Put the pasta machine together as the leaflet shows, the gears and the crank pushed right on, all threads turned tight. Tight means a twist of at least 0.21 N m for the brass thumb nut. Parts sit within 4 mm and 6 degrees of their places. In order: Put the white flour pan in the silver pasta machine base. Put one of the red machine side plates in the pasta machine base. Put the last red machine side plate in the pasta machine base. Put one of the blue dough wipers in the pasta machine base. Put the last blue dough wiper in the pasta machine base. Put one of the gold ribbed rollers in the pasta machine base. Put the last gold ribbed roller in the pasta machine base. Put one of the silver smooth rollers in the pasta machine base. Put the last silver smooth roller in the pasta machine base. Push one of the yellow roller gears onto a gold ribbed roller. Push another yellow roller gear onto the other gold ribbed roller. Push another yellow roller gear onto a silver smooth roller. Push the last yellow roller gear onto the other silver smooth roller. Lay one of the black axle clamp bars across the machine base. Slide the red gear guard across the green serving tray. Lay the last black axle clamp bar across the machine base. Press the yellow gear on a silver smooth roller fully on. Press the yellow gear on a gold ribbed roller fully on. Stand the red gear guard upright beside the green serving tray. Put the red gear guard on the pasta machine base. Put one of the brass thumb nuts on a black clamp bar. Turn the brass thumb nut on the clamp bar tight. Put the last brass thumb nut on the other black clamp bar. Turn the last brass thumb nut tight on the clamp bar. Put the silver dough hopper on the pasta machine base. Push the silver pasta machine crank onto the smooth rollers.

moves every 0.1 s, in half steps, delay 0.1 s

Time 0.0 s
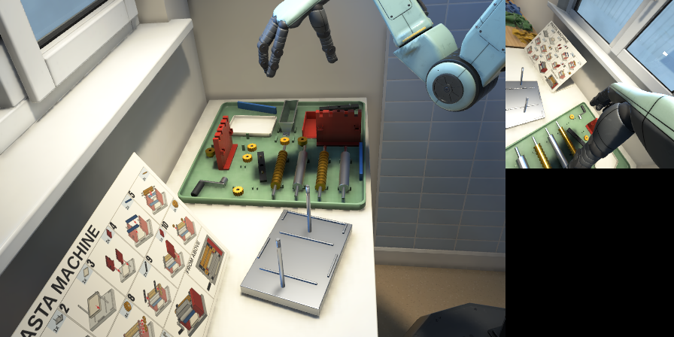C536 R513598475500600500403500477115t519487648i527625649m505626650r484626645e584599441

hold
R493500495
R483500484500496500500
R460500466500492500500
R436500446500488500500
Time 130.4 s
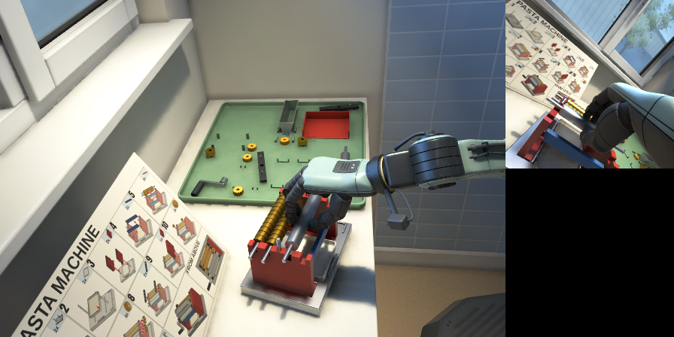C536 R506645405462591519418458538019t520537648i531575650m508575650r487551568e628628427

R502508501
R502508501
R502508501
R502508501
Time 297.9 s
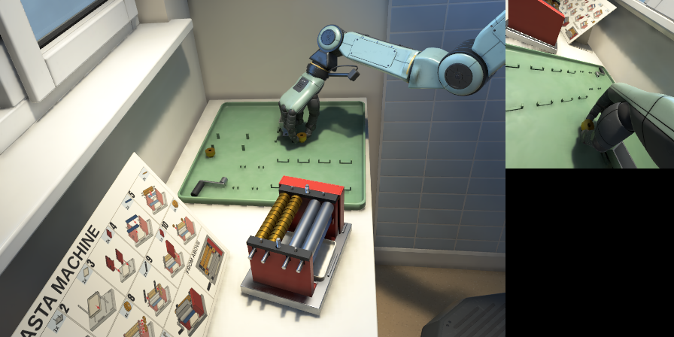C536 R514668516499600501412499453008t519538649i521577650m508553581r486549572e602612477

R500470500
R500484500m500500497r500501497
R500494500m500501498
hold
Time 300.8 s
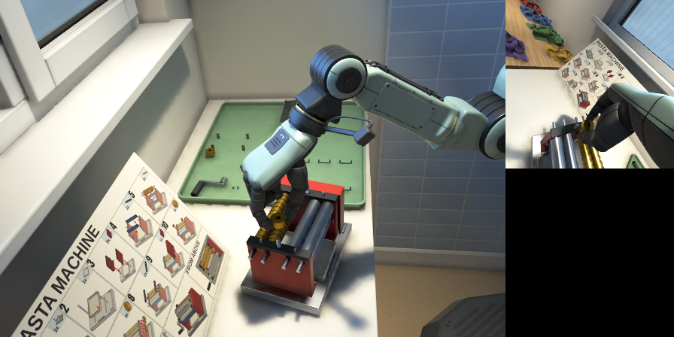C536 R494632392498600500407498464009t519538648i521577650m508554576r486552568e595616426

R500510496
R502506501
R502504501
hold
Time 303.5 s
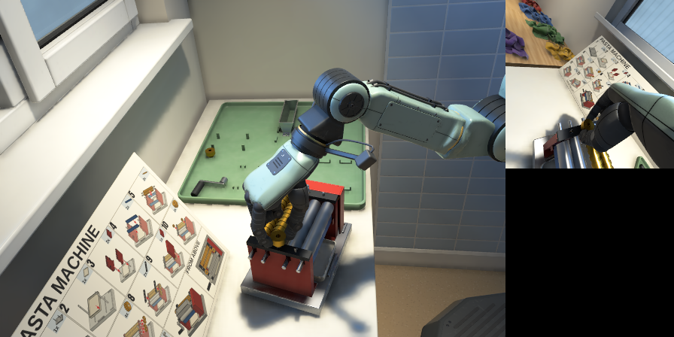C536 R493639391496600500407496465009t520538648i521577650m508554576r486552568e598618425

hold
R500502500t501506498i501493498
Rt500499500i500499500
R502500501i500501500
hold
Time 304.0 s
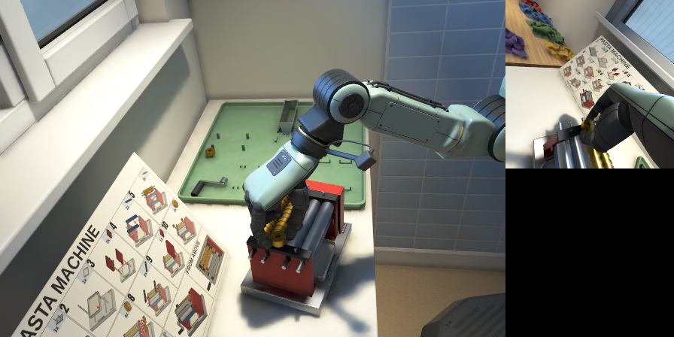C536 R493640391496600500407496465011t520537648i520578650m508554576r486552568e598618425

R500502500501490498500t500499500i500501500
R498500499500480496500
R496498500500478496500t500497500i500502500
R496500500500480496500t500497500
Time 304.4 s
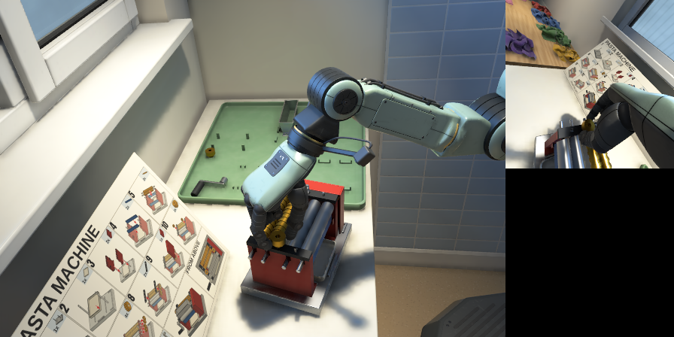C536 R493640390498600500410498456013t520535648i520580650m508554576r486552568e597617426

R498500499501488498500i500501500
Rt500499500i500499500
Rt500501500
Rt500499500m500499504r500498503
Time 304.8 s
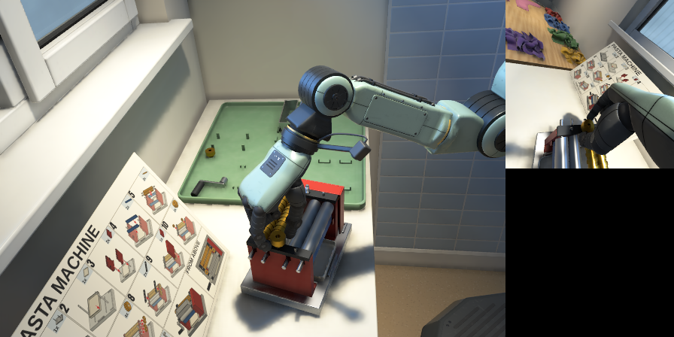C536 R493640390499600500414500449016t520533648i520581650m508554576r486552568e594616426

R504500500m500499507r500497507
R525500497m500499505r500497508
R541498495m500497506r500498507
R520498498i500498499m500498505
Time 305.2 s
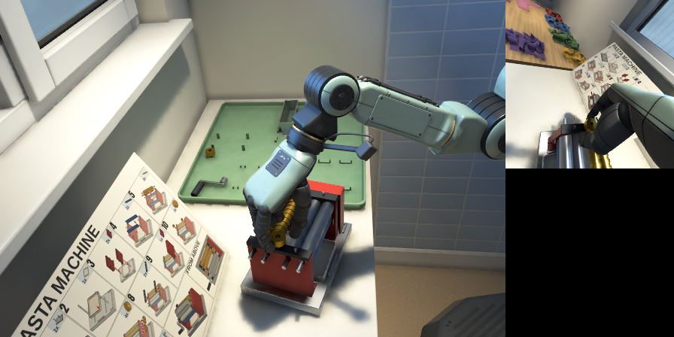C536 R496640390499600500414499449018t520532648i520585651m508553582r486549575e596617426

R491500507i500494499r500500502
R477500519i501492498m500501502
R480498528i500493499
R493500534i500492499m500501501
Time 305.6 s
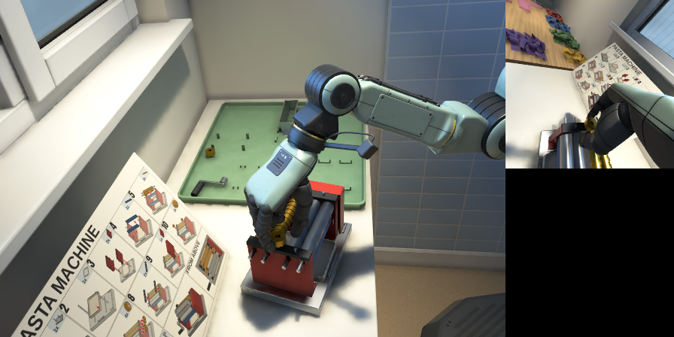C536 R495640391499600500414500449017t520532648i520585650m508551586r486548578e596617427

R500498532500500500500i500492499m500501501
R475498503i501491498
R449500472i501491498
R468500472i500497499m500501501
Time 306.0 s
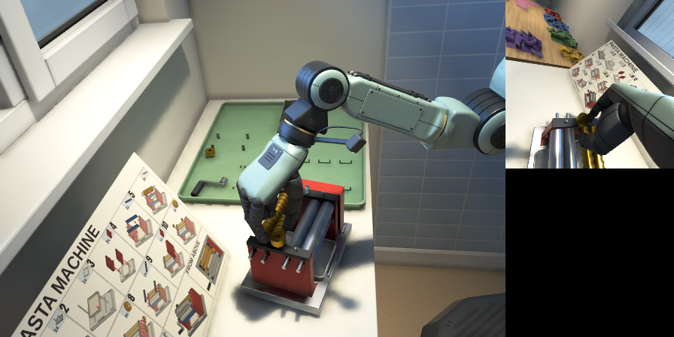C536 R491639394500600500414500449014t520532648i521578649m508552587r486548578e594616428

R507500483t499499500i499503501m500500502r500500501
R525498482t501502500i499504501
R521498474t503503500i499504501
R507498466t505504500
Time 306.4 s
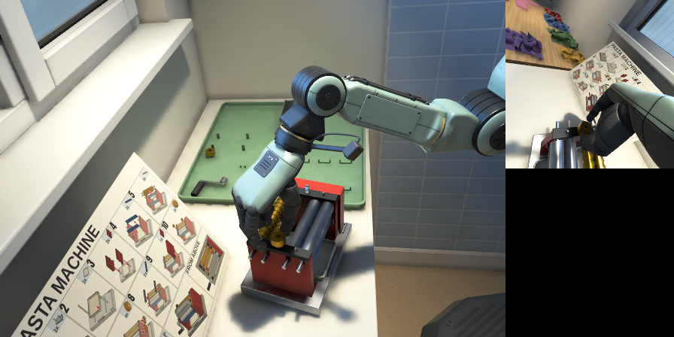C536 R491640390500600500414500449018t516528649i520580650m508552589r486548579e592615426

R500500470
R524500499t505506499
R551500529t502507499
R530498532t500502500
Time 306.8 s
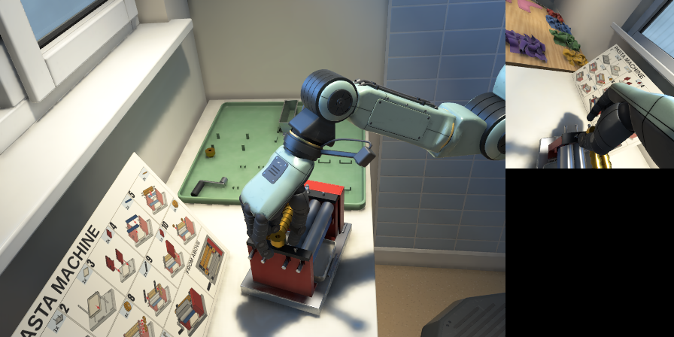C536 R495640387500600500414500449016t521532648i520581650m508552589r486548579e595616425

R492498519t498499500r500500501
R475500520
R475500529i500496499
R491500537i500495499
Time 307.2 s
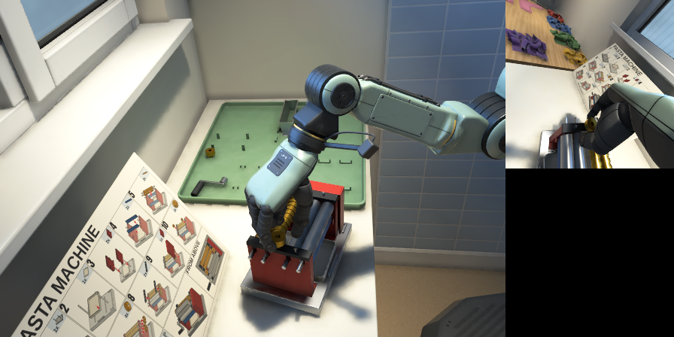C536 R495640391500600500414500448017t520532648i520585651m508552589r486548580e596617427

R500498532i500494499
R476498501i500493499
R449500471i501492499
R467500469i500498500
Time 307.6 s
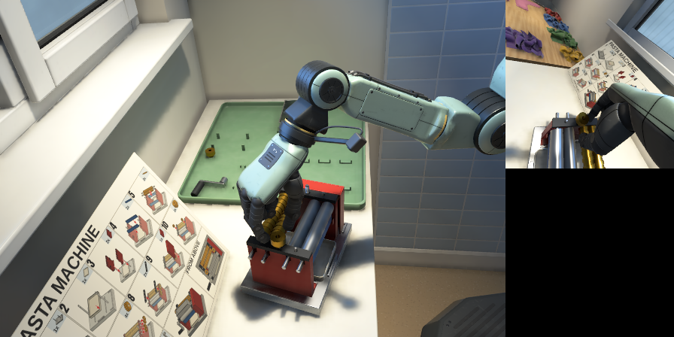C536 R491639394500600500414499449015t520532648i520580650m508552589r486548580e594616428

R507500483i500502500
R525498482
R523498475t504503500
R509498467t505503500
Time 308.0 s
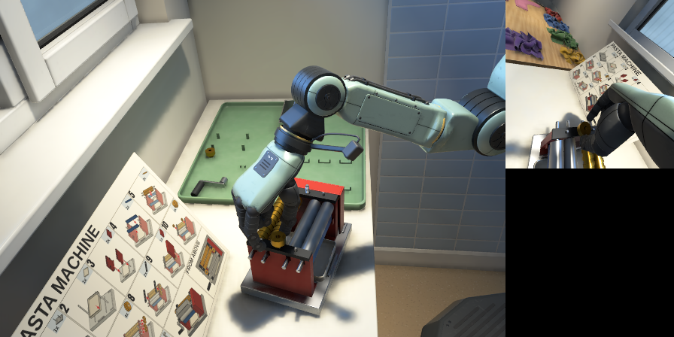C536 R491640390500600500414500449019t516529649i520580650m508552589r486548580e592615426

R500500470t505504500
R522502498t504506500
R551500529t502507499
R533498531t500502500
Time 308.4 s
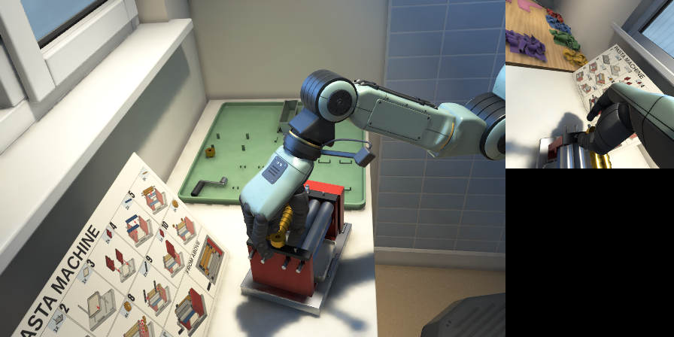C536 R495640387500600500414500449016t521532649i520581650m508552589r486548580e595616425

R492498519t498499500
R473500519t498498500
R475500529i499496500
R492500536i499495500
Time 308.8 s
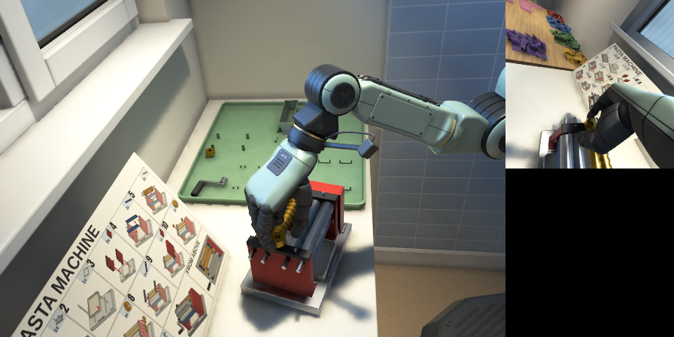C536 R495640391500600500414500448017t520532649i521584650m508552589r486548580e596617427

R502498531i499494499
R476498501i500493499
R445500471i501492498
R453500472i500497499
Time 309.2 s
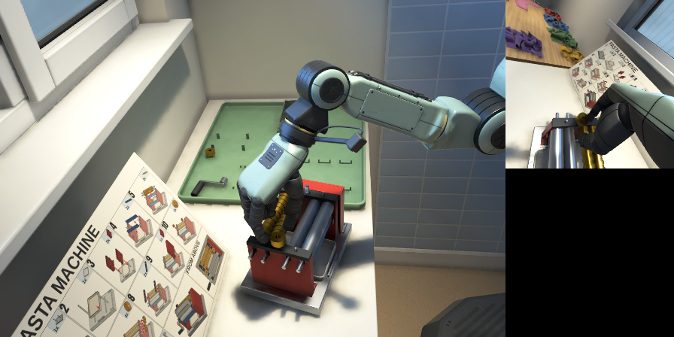C536 R491639394499600500414499449016t520531649i520580650m508552589r486548580e594616428

Ri500501500
Ri499503501
Rt502504500
R503500497
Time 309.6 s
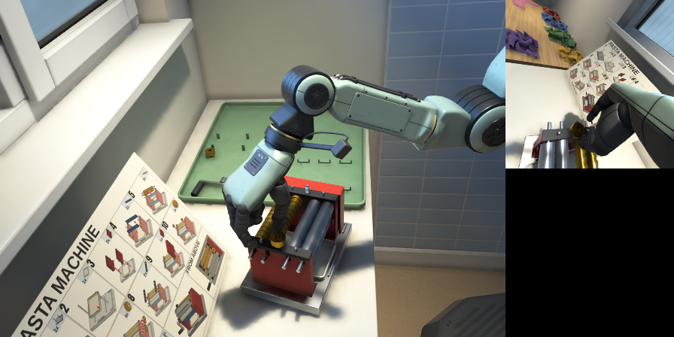C536 R487639392500600500414500449018t518529649i520580650m508552589r486548580e589613426

R513500495t502503500
R525500491
R527500481t504503500
R522500472t506503500
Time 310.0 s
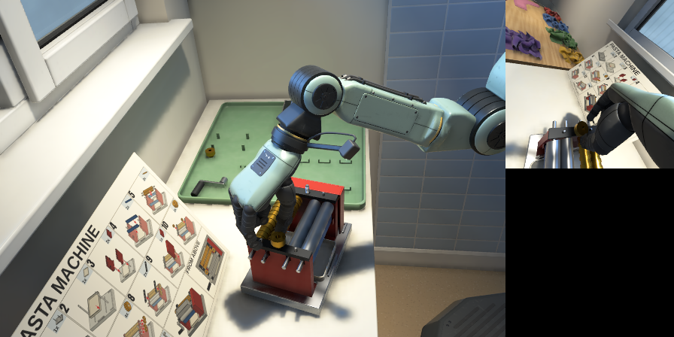C536 R490640391499600500414500449017t516530649i520581650m508552589r486548580e592614426

R507498466
R498500469t506505499
R522500498
R551500529t502506499
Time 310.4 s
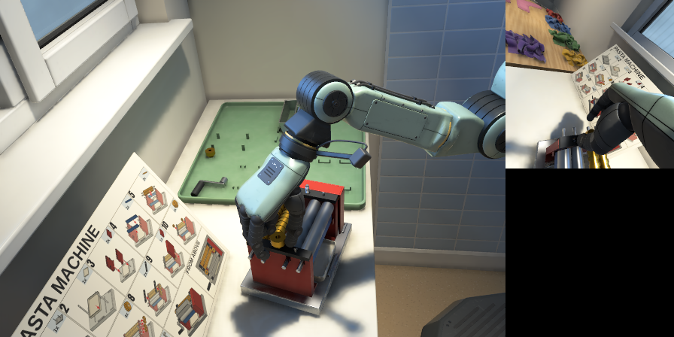C536 R492640385500600500414500449017t522531649i520581650m508552589r486548580e593615424

R532498533t499501500
R492498519t497498500
R475500520i500497499
R475500529i500496499
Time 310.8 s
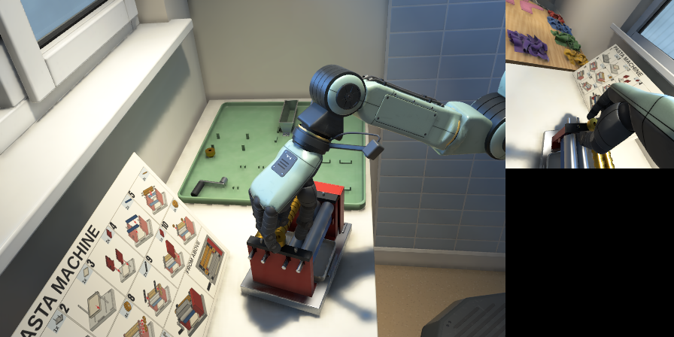C536 R497639390499600500414499448016t521533649i520584651m508552589r486548580e597618426

R491500537
R502498533i500495499
R476498501i500493498
R449500471
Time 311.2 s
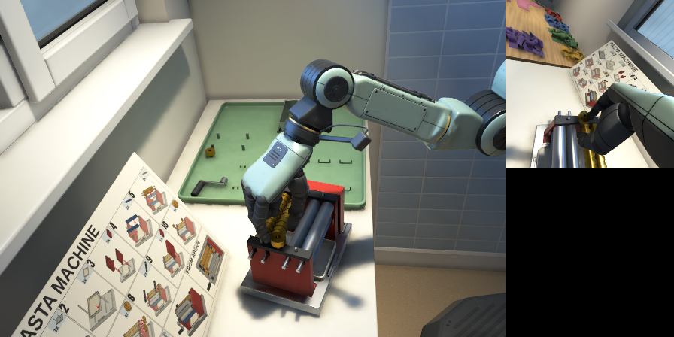C536 R494639396499600500414499449017t520532648i520584650m508552589r486548580e596617429

R469500470i500498500
R507502483i500502501
R525498482
R523500475t504503500
